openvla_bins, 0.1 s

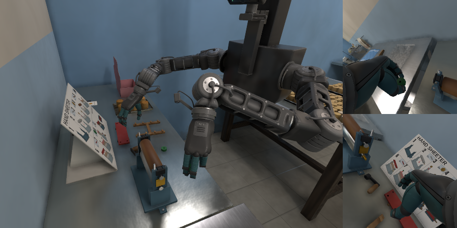R -195 32 914, -10 87 48, -68 29 -67, 70, tips 14 4 124, 24 89 125, 6 90 125, -10 40 66. L 54 148 515, -3 88 48, 21 -46 86, 19, tips 15 -30 124, 24 -65 125, 6 -64 125, -10 -43 55. Base. Camera 588, 3 -88 -48

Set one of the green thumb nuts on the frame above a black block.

121 130 136 127 140 133 186 128 128 128 128 128 128 128 128 128 128 128 128 128 128 128 128 128 128 11 128 128 128 128 128 128 128 128 128 128 128 128 128 128 128
